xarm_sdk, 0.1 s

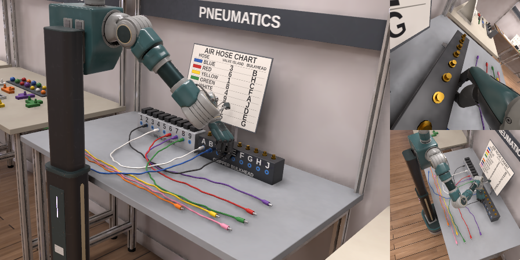R 364 -382 51, 2 5 -100, -27 -96 -5, 6, tips 8 39 123, 23 60 127, 8 61 127, -10 43 55, -22 42 51. Base. Camera -1107 -1117 714, 81 48 -32, 53 -85 6
arm.set_servo_cartesian([364.1, -382.4, 51.2, -177.3, -0.2, -15.6])
arm.set_gripper_position(55)
arm.move_thumb(8.0, 39.3, 123.3)
arm.move_index(22.8, 59.7, 127.0)
arm.move_middle(7.9, 61.4, 127.0)
arm.move_ring(-10.1, 43.2, 55.4)
arm.move_little(-21.9, 41.9, 50.5)
base.move(0.0, 0.0, 0.0)

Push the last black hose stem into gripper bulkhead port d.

arm.set_servo_cartesian([360.9, -384.6, 52.0, -177.2, 0.0, -11.5])
arm.set_gripper_position(0)
arm.move_thumb(20.3, 76.5, 103.2)
arm.move_index(19.3, 34.4, 115.9)
arm.move_middle(4.8, 37.7, 114.4)
arm.move_ring(-10.2, 43.5, 55.2)
arm.move_little(-21.5, 41.9, 50.5)
base.move(0.3, 0.2, 0.1)
